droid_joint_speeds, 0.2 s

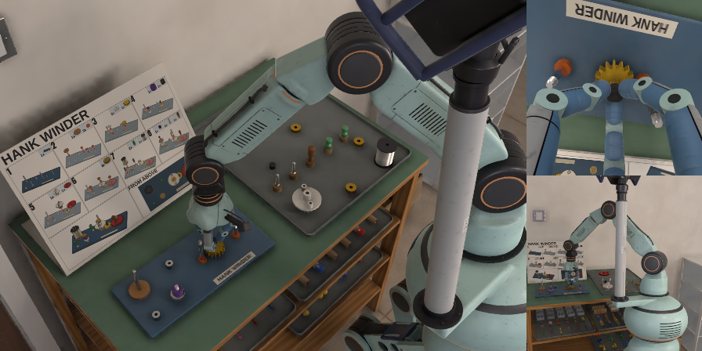R joints -48 37 96 -10 42 -17, 331 397 59, -1 -1 -100, 30 95 -1, 11, tips 0 -13 146, 12 7 146, -12 7 146. Torso joints 252. Base. Camera -310 821 1162, 49 -43 -76, -66 -75 0

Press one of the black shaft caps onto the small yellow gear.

[0.00, 0.03, 0.01, -0.01, -0.03, 0.01, 1.00, 0.000, 0.000, 0.000, 0.000, 0.000, 0.000, 0.000, 0.000, 0.000, 0.000, 0.000, 0.000, 0.00]
